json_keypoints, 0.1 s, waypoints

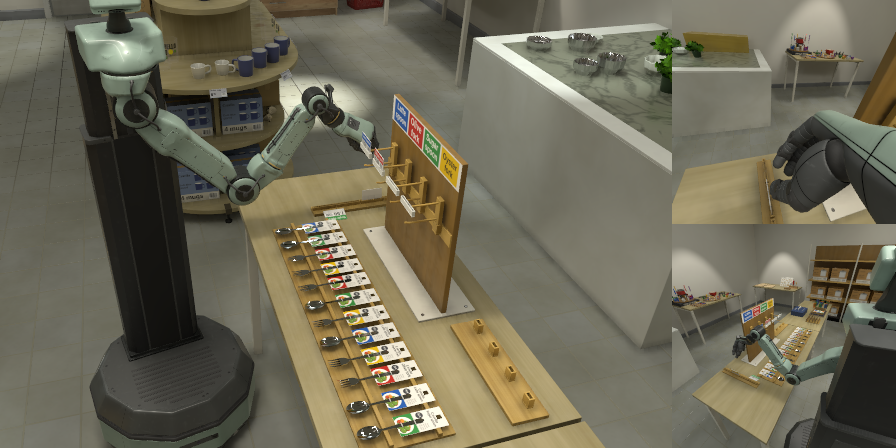R 133 680 236, -38 31 -87, 67 74 -2, 16, tips 19 38 149, 30 73 150, 8 73 150, -13 49 79. Base. Camera 1784 -286 1201, -74 39 -55, 46 89 2
{"arm": {"points": [178.9, 642.0, 340.3, 121.5, 666.4, 236.2, 145.4, 692.8, 235.4], "thumb": [19.0, 38.4, 148.6], "index": [30.4, 72.9, 150.2], "middle": [7.6, 73.3, 150.0], "ring": [-13.5, 48.5, 79.5]}, "base": [0.0, 0.0, 0.000]}

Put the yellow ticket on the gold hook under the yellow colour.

{"arm": {"points": [186.5, 619.4, 323.9, 144.9, 649.9, 214.1, 174.0, 670.6, 214.7], "thumb": [19.1, 38.4, 148.6], "middle": [7.6, 72.7, 150.0], "ring": [-13.5, 48.5, 79.6]}, "base": [0.4, 0.0, 0.000]}
